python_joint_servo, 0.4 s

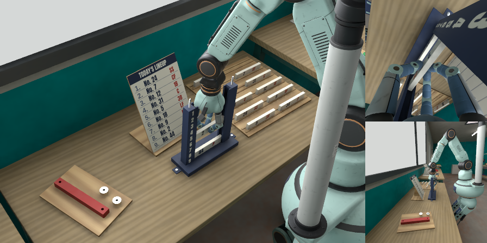R joints -19 23 125 -6 25 21, 354 128 123, -1 0 -100, 100 6 -1, 7, tips 0 -16 146, 5 7 144, -8 7 143. Torso joints 282. Base. Camera -317 796 1036, 55 -47 -69, -62 -78 3
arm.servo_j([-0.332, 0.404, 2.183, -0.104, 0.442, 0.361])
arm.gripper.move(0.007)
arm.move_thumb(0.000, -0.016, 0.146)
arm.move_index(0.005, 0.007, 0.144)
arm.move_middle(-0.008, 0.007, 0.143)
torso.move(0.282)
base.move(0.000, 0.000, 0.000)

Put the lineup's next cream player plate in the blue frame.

arm.servo_j([-0.329, 0.544, 2.180, -0.158, 0.301, 0.415])
arm.gripper.move(0.000)
arm.move_thumb(0.000, -0.002, 0.139)
arm.move_index(-0.003, -0.005, 0.137)
arm.move_middle(-0.001, -0.001, 0.138)
